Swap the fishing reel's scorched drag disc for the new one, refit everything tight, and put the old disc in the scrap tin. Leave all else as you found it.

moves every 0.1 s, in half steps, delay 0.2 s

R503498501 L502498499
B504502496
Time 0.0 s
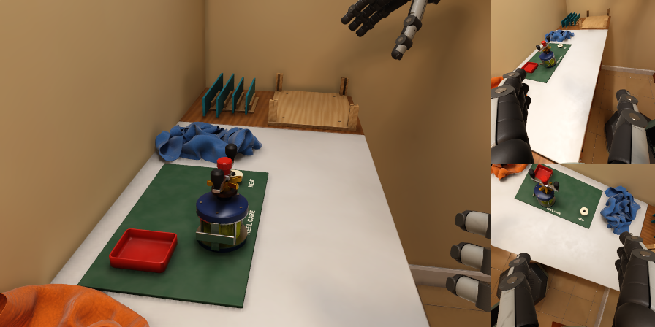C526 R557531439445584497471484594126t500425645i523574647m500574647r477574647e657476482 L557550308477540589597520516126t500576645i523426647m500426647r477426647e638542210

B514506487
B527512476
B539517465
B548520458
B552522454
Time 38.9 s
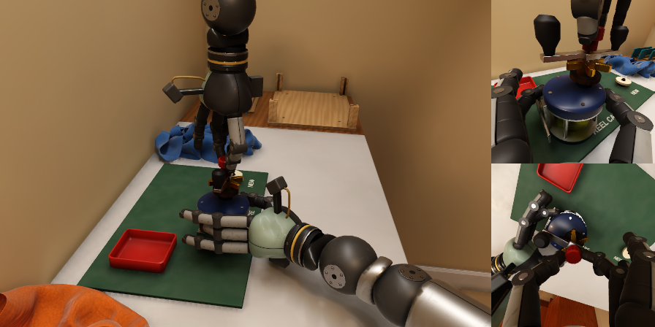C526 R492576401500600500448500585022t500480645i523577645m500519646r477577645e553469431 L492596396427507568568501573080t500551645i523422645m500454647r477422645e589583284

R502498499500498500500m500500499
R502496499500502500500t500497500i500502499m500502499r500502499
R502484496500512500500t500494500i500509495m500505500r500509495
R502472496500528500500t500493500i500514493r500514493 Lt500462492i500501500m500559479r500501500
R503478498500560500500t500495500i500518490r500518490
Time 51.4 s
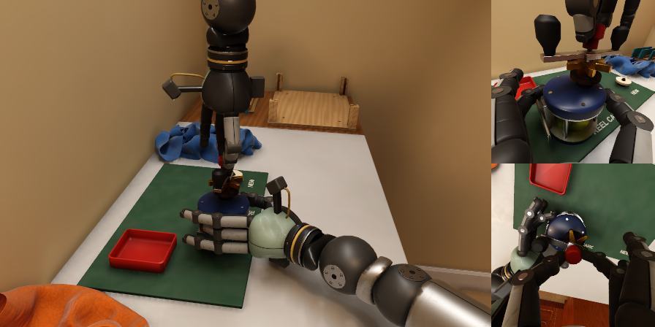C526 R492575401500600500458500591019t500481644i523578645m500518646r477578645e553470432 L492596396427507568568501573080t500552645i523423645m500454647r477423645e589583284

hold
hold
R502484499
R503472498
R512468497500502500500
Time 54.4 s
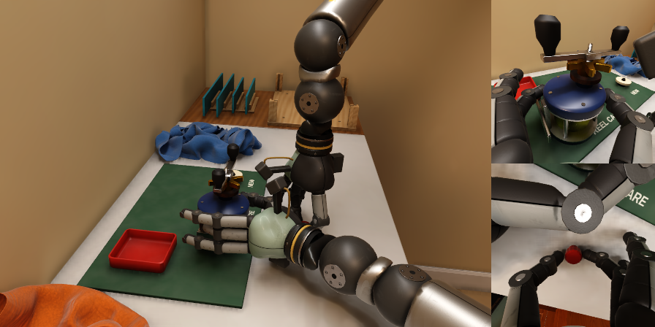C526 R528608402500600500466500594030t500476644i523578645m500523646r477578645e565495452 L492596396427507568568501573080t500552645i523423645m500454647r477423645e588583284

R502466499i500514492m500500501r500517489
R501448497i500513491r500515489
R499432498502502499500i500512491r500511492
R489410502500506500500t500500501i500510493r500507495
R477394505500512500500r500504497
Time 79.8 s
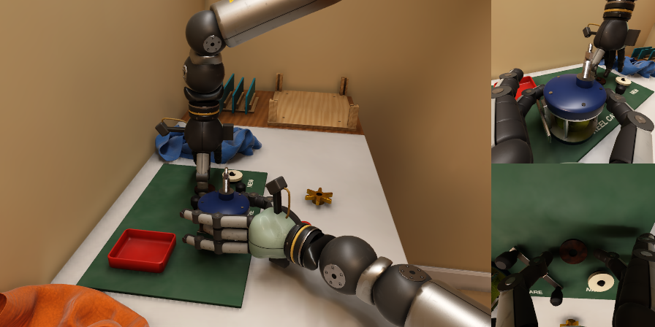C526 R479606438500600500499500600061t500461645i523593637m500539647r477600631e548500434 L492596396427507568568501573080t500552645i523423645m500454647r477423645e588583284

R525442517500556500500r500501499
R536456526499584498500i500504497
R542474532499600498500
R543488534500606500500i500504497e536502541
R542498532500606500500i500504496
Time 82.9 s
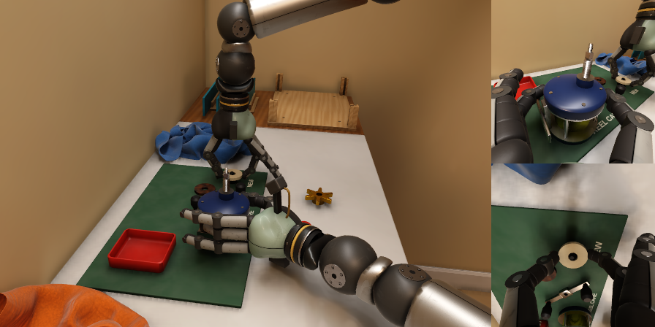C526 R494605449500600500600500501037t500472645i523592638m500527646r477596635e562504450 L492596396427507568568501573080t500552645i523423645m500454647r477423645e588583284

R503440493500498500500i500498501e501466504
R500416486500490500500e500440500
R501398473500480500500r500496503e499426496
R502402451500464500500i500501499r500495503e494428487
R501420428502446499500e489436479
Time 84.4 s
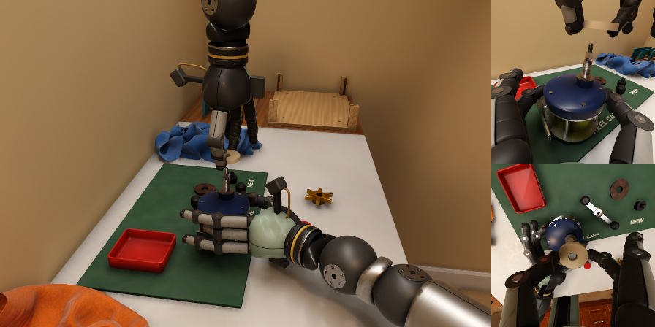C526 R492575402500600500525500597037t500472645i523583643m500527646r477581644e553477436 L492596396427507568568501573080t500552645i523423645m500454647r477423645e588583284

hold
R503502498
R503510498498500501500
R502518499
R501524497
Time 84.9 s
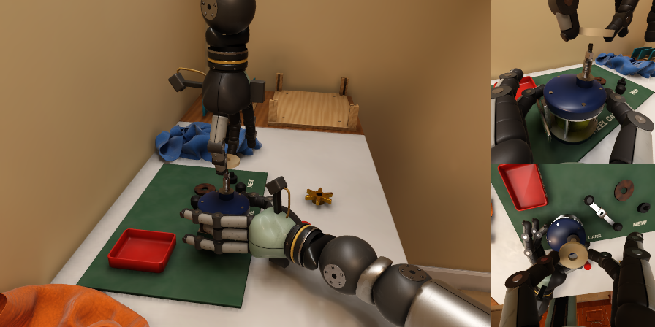C526 R492576401500600500525500597037t500472645i523583643m500527646r477580644e553478436 L492596396427507568568501573080t500552645i523423645m500454647r477423645e588583284

R502528496
R503530498
R502530499
R502530499
R502522496
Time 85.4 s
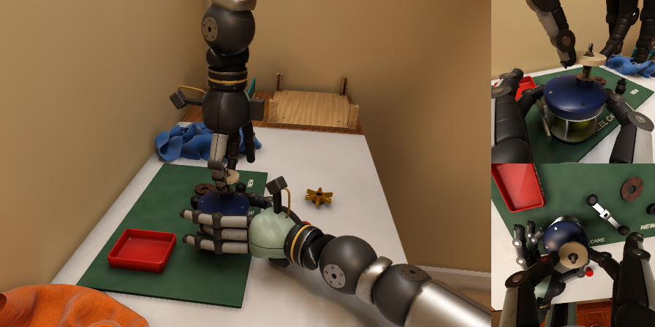C526 R492585401500600499524501597037t500472645i523583643m500527646r477580644e551482436 L492596396427507568568501573080t500552645i523423645m500454647r477423645e588583284

R502516496t500510497i500504497m500485496r500499500
R501508497t500503499i500502499m500495499
R502502499t500499500i500501500m500501500r500501500
Rr500501500
Rt500499500
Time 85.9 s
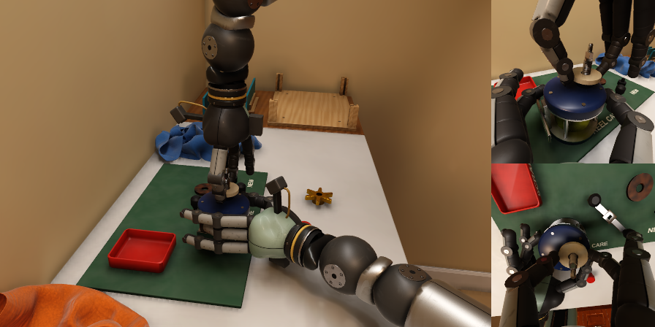C526 R492589401500600499525501597039t500471645i523584643m500528646r477580644e551485435 L492596396427507568568501573080t500552645i523423645m500454647r477423645e588583284

Rt500499500m500501500
Rt500497500i500503498m500503500r500504498
Rt500493500i500508495m500507500r500510494
R502498496i500513491m500506500r500512493
Ri500513491m500504500r500512492
Ri500509493r500511492
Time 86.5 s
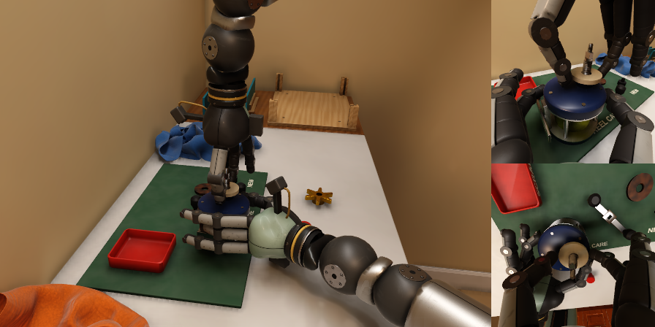C526 R492589401500600499525501597050t500466645i523591639m500534646r477588640e551485435 L492596396427507568568501573080t500552645i523423645m500454647r477423645e588583284

R502488499r500508493
R502474499i500505496r500507494
R503458498r500505496
R503448498i500503497
R506442501500502500500t500503500m500497500
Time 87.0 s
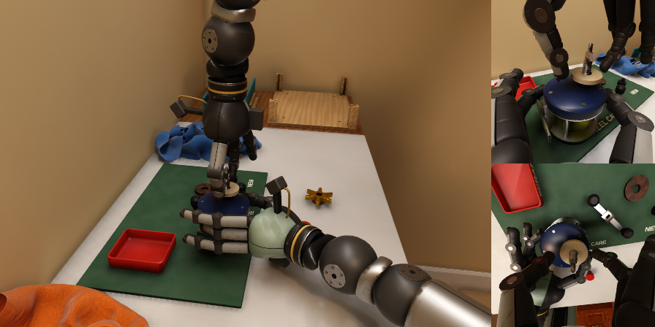C526 R492584401500600499524501597054t500463645i523600631m500535646r477601630e552482436 L492596396427507568568501573080t500552645i523423645m500454647r477423645e588583284

R514444503500504500500t500502500e515464505
R533452517502510499500t500506500i500500499m500490499r500498502e529470522
R560470537502518499500t500502500i500503497m500498500r500500499
R581492555500524500500t500504500i500503497m500496500r500500499
R594510563500530500500t500501500i500502498m500502501r500502498
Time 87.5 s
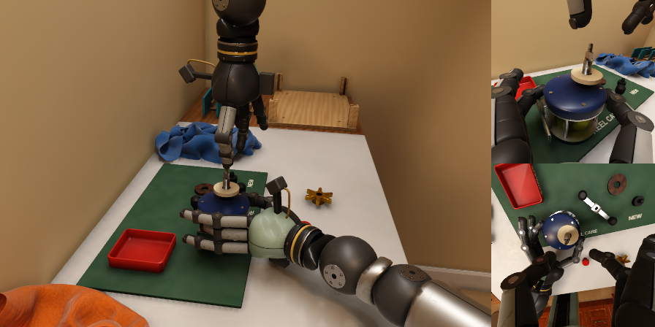C526 R499572406500600500532500595044t500467645i523598633m500529646r477601630e559475442 L492596396427507568568500573080t500552645i523423645m500454647r477423645e588583284

R599522564499530498500i500502498r500504496
R599528564499530498500r500504496
R595536562500530500500i500506495r500504496
R589546556502528499500m500501500e581534547
R579564548502524499500i500506494e568536535
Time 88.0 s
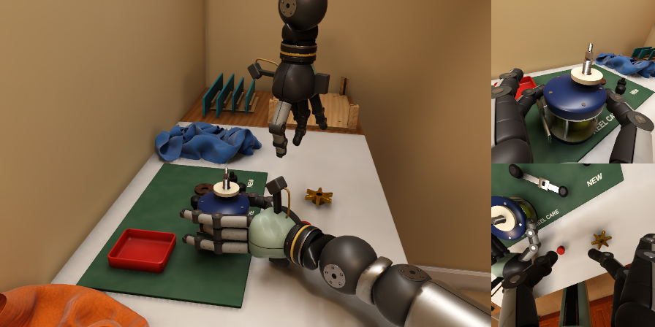C526 R525578424499600499557501582045t500468645i523597634m500530647r477600632e584483462 L492596396427507568568501573080t500552645i523423645m500454647r477423645e588583284

R560582537500520500500i500503497
R537578524500512500500
R519560511502506499500i500503497e502534503
R507536500e497524502
R502512496500500500500
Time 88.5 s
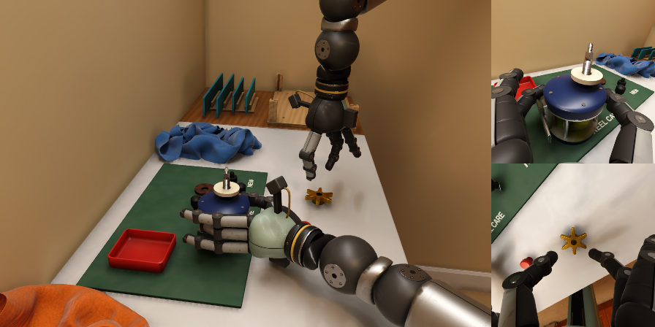C526 R539597433500600500569500572045t500468645i523600631m500531647r477600632e595493468 L492596396427507568568501573080t500552645i523423645m500454647r477423645e588583284

R501500497
hold
hold
R502508496
R501520494500502500500
R501528494e489520498
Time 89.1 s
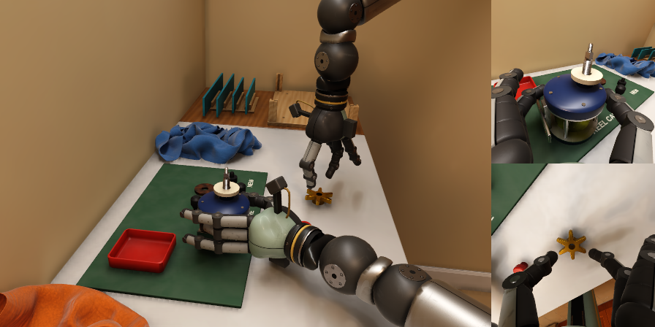C526 R539599433500600500569500572045t500468645i523600631m500531647r477600632e594495468 L492596396427507568568501573080t500552645i523423645m500454647r477423645e588583284

R501532494t500501500i500502498m500498500r500503497e492524498
R502530496t500505500m500494500
R503522498t500508500m500491500
R503510498t500511500m500489500r500503497
Rt500503500m500495499
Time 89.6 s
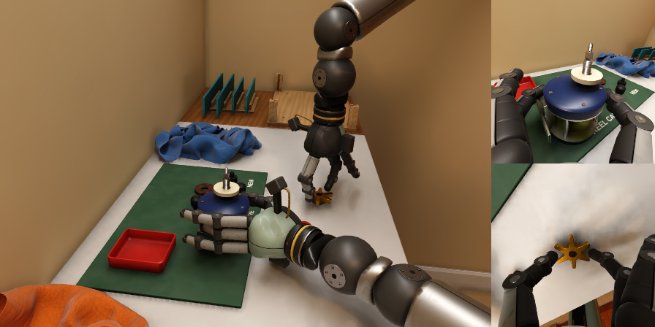C526 R539608432500600500570500571040t500470645i523600632m500528647r477600632e592499467 L492596396427507568568501573080t500552645i523423645m500454647r477423645e588583284

R501498497t500509497i500501499m500486495r500501499
Rt500514495i500498502m500477490r500498502
Rt500518493i500495504m500474488r500495504
Rt500518493i500494505m500474489r500494504
Rt500512497i500493505m500484495r500494505
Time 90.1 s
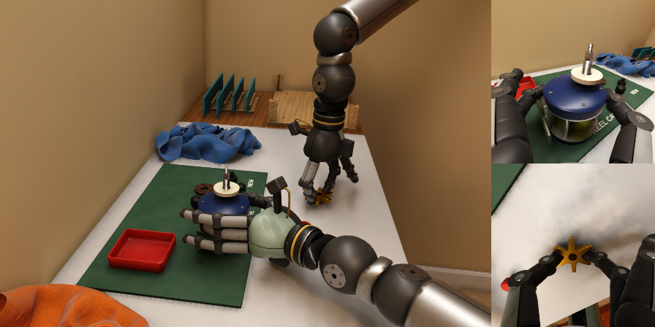C526 R539609432500600500570500571026t500476644i523598634m500520645r477597634e592499467 L492596396427507568568501573080t500552645i523423645m500454647r477423645e588583284

Rt500508498i500494504m500489497r500493504
R502490499i500495503m500488497r500493504
R502478499i500495503m500487496r500494504
R501458497i500495503r500493504
R498438494
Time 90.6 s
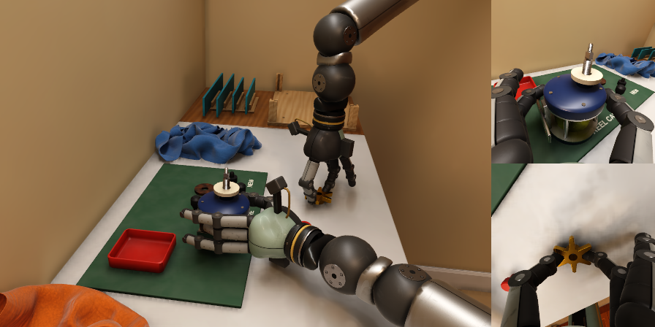C526 R539608433500600500570500571026t500477644i523589640m500520646r477587641e593498468 L492596396427507568568501573080t500552645i523423645m500454647r477423645e588583284

R491418489i500496502r500497501
R478402481t500509497m500485495r500498501
R459400467t500512496i500498501m500482493r500498501e463450484
R439412454t500514496i500497501m500479492r500497501e433438467
R423432445t500516495m500476490r500498501e418440455
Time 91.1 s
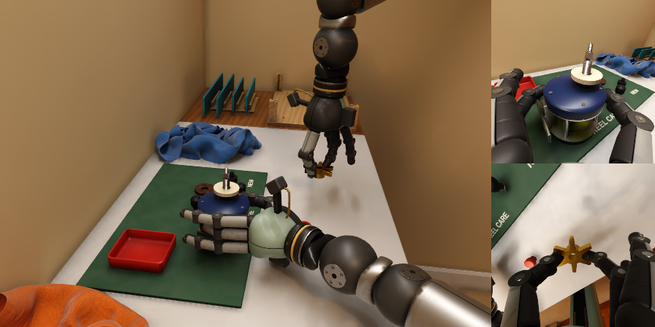C526 R535588430500600499570501571026t500477644i523583643m500520646r477581644e591490467 L492596396427507568568501573080t500552645i523423645m500454647r477423645e588583284

R412454438t500518493i500497501m500473488e406444440
R408468436t500519492i500497501m500471486r500499500e406456432
R407474434
R410478435t500519493
R411482436
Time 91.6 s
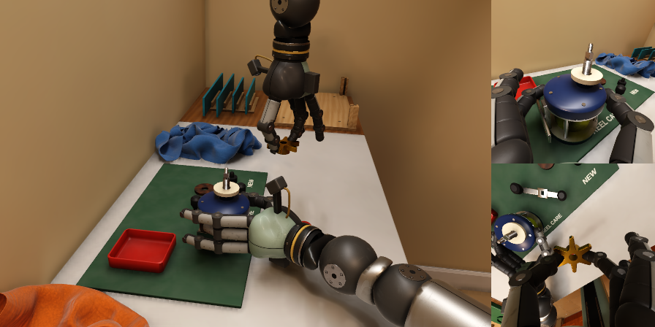C526 R512573415500600500570500571024t500478644i523579645m500520646r477578645e567477451 L492596396427507568568500573080t500552645i523423645m500454647r477423645e588583284

R427492447
R455506465
R479508483
hold
R501498497
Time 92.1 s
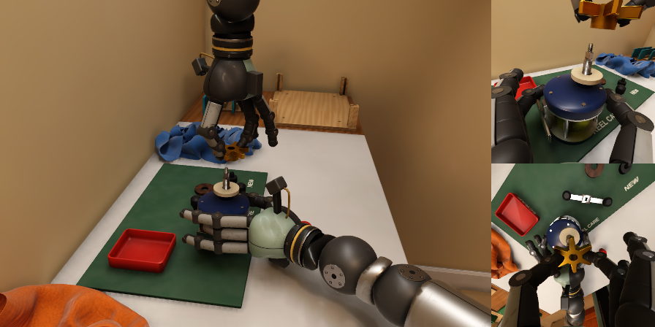C526 R493572402501600500570500571024t500478644i523578645m500520646r477578645e553477436 L492596396427507568568500573080t500552645i523423645m500454647r477423645e588583284

hold
hold
R502504496
R502510496
R503518498
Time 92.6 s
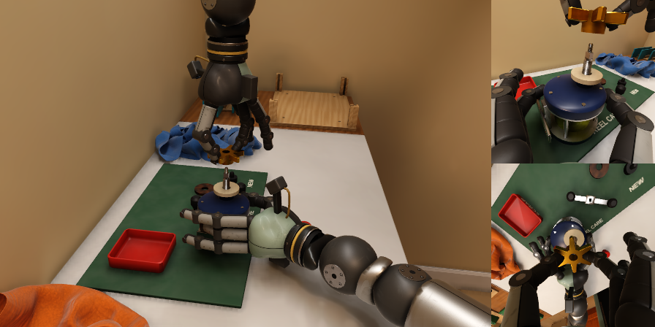C526 R492573401500600500570500571024t500478644i523578645m500520646r477578645e553477436 L492596396427507568568501573080t500552645i523423645m500454647r477423645e588583284

R503526498
R503532498
R501530497
R501522497
R503516498501502502500
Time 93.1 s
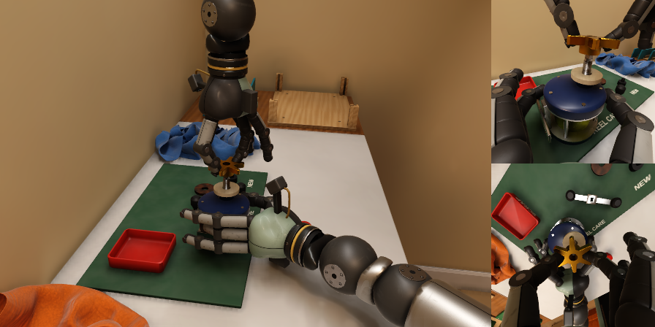C526 R492580401500600500570500571024t500478644i523578645m500520646r477578645e552482436 L492596396427507568568501573080t500552645i523423645m500454647r477423645e588583284

R503506498501512502500
R502500499500526500500
R501496497500546500500
R501496497500560500500e496510498
R502498499500552500500
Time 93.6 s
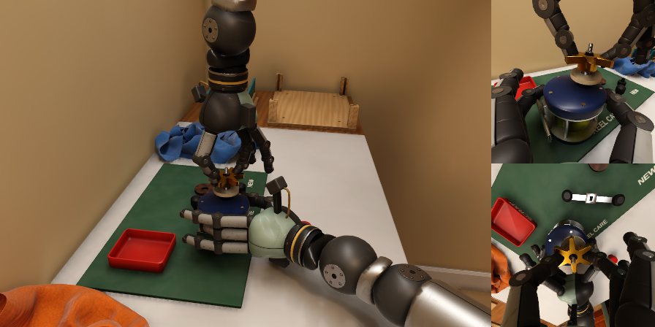C526 R492583401500600500579500561024t500478644i523578645m500520646r477578645e552484436 L492595396427507568568501573080t500552645i523423645m500454647r477423645e588583284

R502498499500536500500
R502496499500518500500
R502498499500506500500
hold
hold
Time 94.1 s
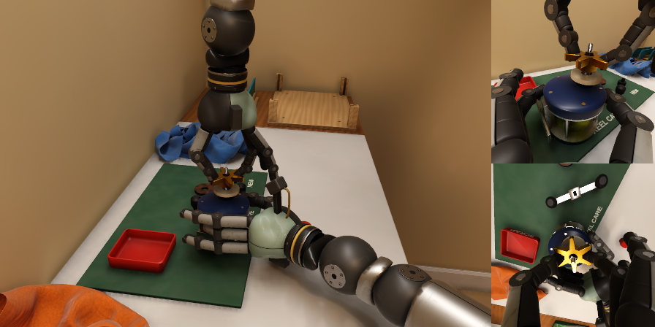C526 R492583401500600500595500530024t500478644i523578645m500520646r477578645e552485437 L492595396427507568568501573080t500552645i523423645m500454647r477423645e588583284

R502496496500508500500t500510497m500485495
R502496496500514500500t500501500m500499500
R501496497500510500500t500499500m500501500
hold
R505496497t500499500
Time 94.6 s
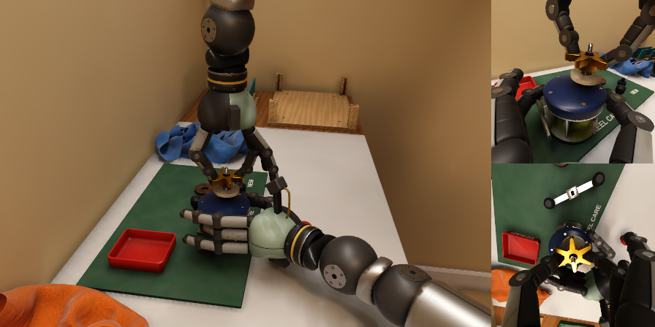C526 R492583401500600500597500524026t500477644i523578645m500522646r477578645e551486437 L492596396427507568568501573080t500552645i523423645m500454647r477423645e588583284

R508496497t500498500m500500499
R511498498t500495500i500502499m500504500r500502499
R512498500t500490500i500512494m500510500r500512494
R513498501t500486500i500517491m500514501r500517491
R513498501t500482499i500516490m500513500
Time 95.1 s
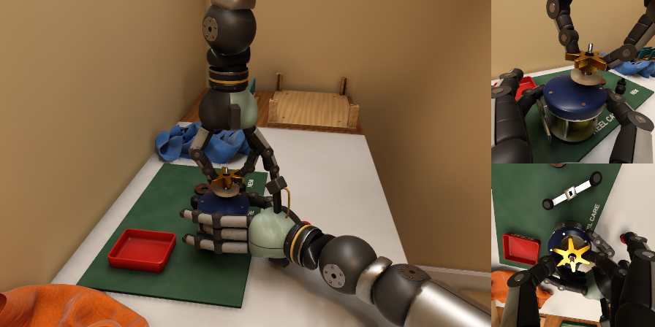C526 R493583402500600500597500523033t500473645i523579644m500524646r477579645e552486438 L492595396427507568568501573080t500552645i523423645m500454647r477423645e588583284

R509498506501498502500t500484499i500512491r500513491
R505498516501496502500t500493500i500508493m500504500
R509498528500494500500t500501500i500509492r500506495
R517498537500492500500t500505501r500504496
R536498534500492500500t500506501i500507494r500503497
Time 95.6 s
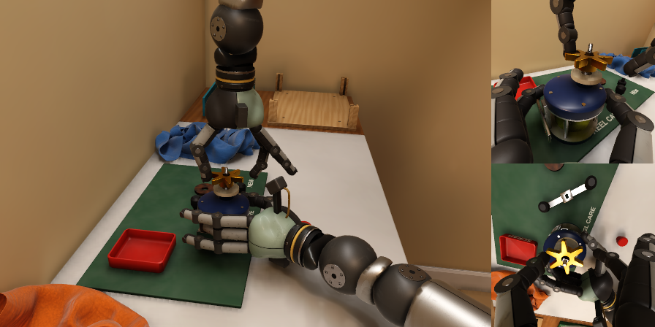C526 R495583404500600500597500525065t500455644i523596635m500538646r477599633e555486441 L492596396427507568568501573080t500552645i523423645m500454647r477423645e588583284

R551498524500490500500t500506501i500504496e532492531
R557500499500488500500i500504497
R551500469502488499500t500506500i500501499r500503498
R527498446502488499500t500505499
R497498440500486500500r500503497
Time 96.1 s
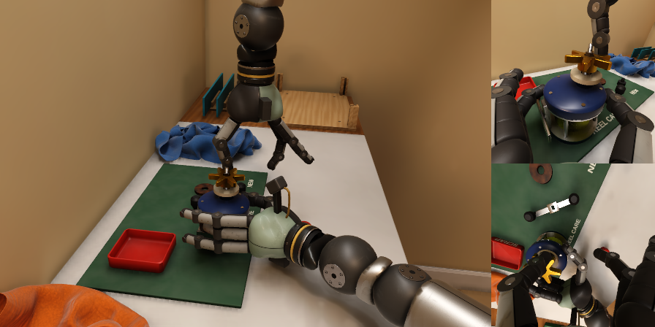C526 R506583410500600500594500534061t500459645i523603629m500538647r477599632e563484449 L492595396427507568568501573080t500552645i523423645m500454647r477423645e588583283

R469498449500486500500i500501499
R450498468500488500500t500499500
R445498500500488500500t500497501
R449500528500488500500t500495501
R469500551500490500500t500495501
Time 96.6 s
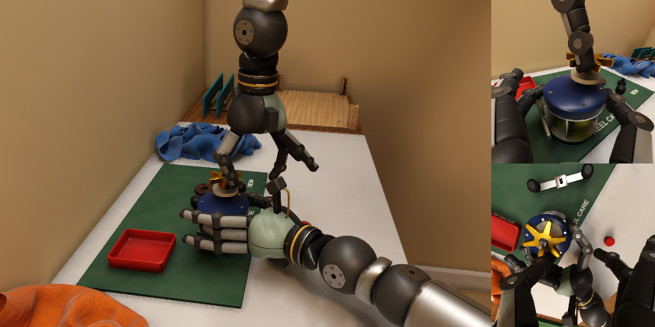C526 R500583399500600500589500545055t500465644i523601630m500538647r477602629e554484440 L492595396427507568568500573080t500552645i523423645m500454647r477423645e588583284

R493500559500490500500t500496500
R522498555501490502500t500497500
R545498540501488502500
R554498513500488500500e532492531
R554498484500488500500t500502500
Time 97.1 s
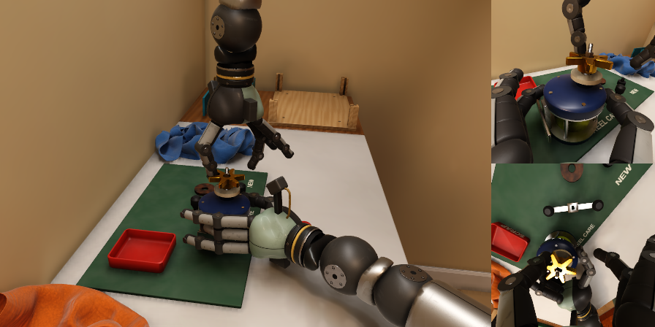C526 R497583412500600500584500554063t500458645i523601630m500538647r477603629e560484446 L492596396427507568568501573080t500552645i523423645m500454647r477423645e588583284

R540500455500488500500t500503500
R516500440500488500500
R482500440502486499500
R459498452501486497500t500499500
R445498478500488500500t500497500
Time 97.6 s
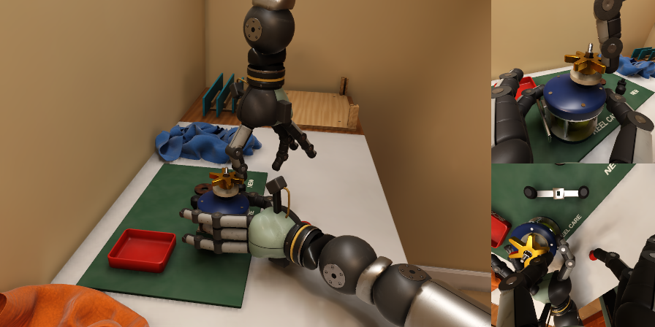C526 R506583406499600500578500563058t500462645i523601630m500538647r477603629e559483445 L492595396427507568568500573080t500552645i523423645m500454647r477423645e587583284

R439498509498488501500t500496500
R452498536498488501500
R474498555501490502500t500497500
R506498556501490502500
R532498549500488500500
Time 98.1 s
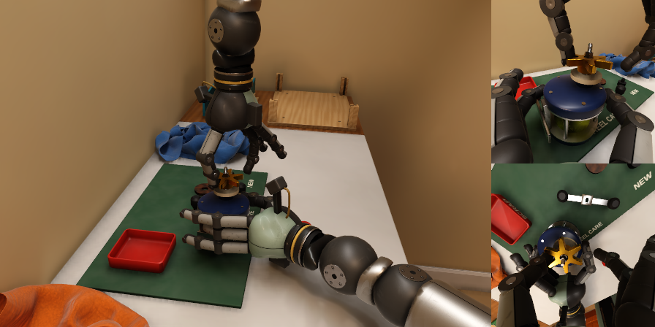C526 R493584407500600500569500572061t500459645i523601630m500538647r477603629e554483439 L492595396427507568568500573080t500552645i523423645m500454647r477423645e588583284

R550498525500488500500t500501500e534492533
R557500499500488500500t500503500e529490526
R549500466502488499500
R529500445502488499500t500502500
R497500437500486500500
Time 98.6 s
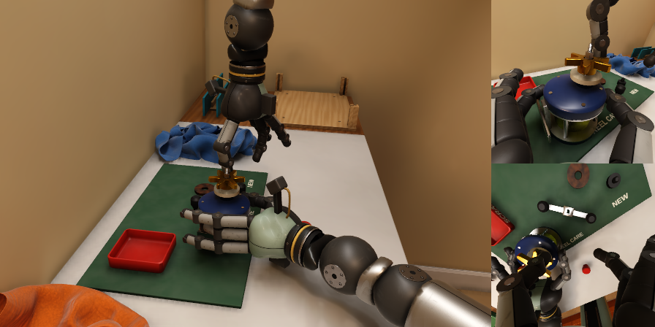C526 R502584415500600500562500579061t500459645i523601630m500538647r477603629e562482447 L492596396427507568568501573080t500552645i523423645m500454647r477423645e588583283

R472500442500486500500
R450498463500488500500
R439498490500488500500t500495500
R442498521500488500500t500495500
R459498543499490503500
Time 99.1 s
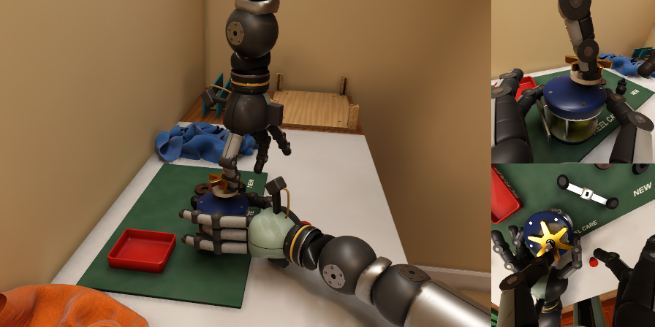C526 R497584404500600500552500586058t500462645i523601630m500538647r477603629e554482438 L492595396427507568568500573080t500552645i523423645m500454647r477423645e588583284

R490498554499490503500
R519498555500488500500
R540498536500488500500
R555500512501488502500t500503500
R556500480502488499500t500504500
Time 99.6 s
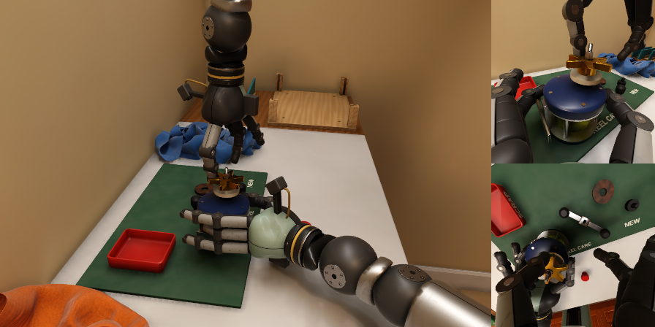C526 R493584416500600500542500591064t500456645i523601630m500538647r477603629e557482443 L492595396427507568568501573080t500552645i523423645m500454647r477423645e588583284

R543500455502488499500
R513498439500486500500
R486498438500486500500e466494462
R468498451500488500500t500497501
R459498470500492500500t500496501
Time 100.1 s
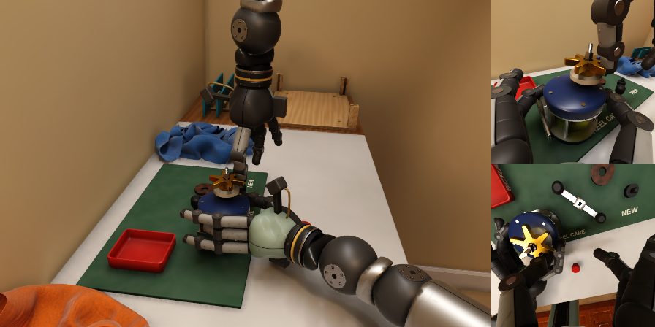C526 R502584409500600500532500595057t500463644i523601630m500538647r477603629e558480443 L492595396427507568568500573080t500552645i523423645m500454647r477423645e588583284

R466500489500494500500t500496501
R478498495t500499500i500501499m500498500
R488498489m500495500
R493498478m500491500
R498498482m500489500
